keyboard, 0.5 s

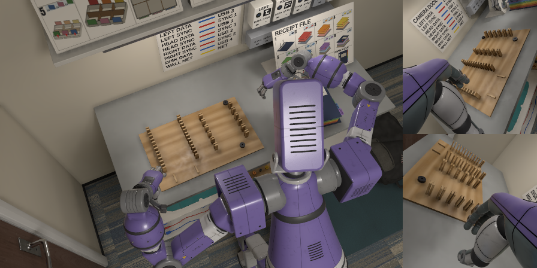R 254 1317 880, -1 100 0, -99 -1 -17, 36, tips 14 21 124, 24 72 126, 6 72 125, -10 40 66. L -193 1177 397, 0 100 0, -20 0 -98, 96, tips 15 12 123, 21 -106 124, 4 -106 125, -13 -107 122. Base. Camera 1432, -3 89 46, 100 4 0

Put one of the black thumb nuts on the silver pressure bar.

R> a121 w15 e4
